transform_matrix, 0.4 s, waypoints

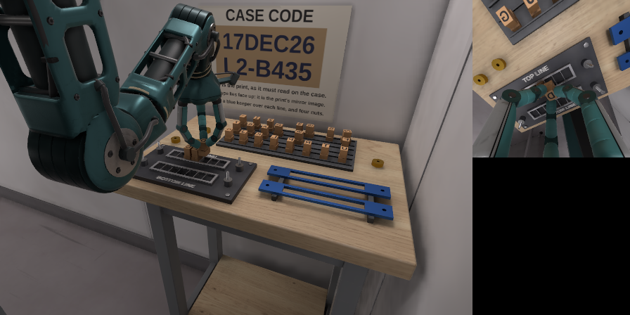R 353 150 74, 1 -3 -100, -62 -79 2, 16, tips 0 -18 153, 12 7 152, -16 9 153. Base. Camera 0 -308 354, 61 62 -50, 70 -71 -1
matrix: 0.787 -0.617 0.006 0.353 -0.617 -0.787 -0.028 0.150 0.022 0.018 -1.000 0.074; gripper: 0.016; thumb: 0.000 -0.018 0.153; index: 0.012 0.007 0.152; middle: -0.016 0.009 0.153
base: 0.000 0.000 0.000

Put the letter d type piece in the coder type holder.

matrix: 0.787 -0.617 0.010 0.353 -0.617 -0.787 -0.024 0.150 0.023 0.013 -1.000 0.049; gripper: 0.001; thumb: 0.000 -0.009 0.150; index: 0.008 0.005 0.150; middle: -0.007 0.001 0.148
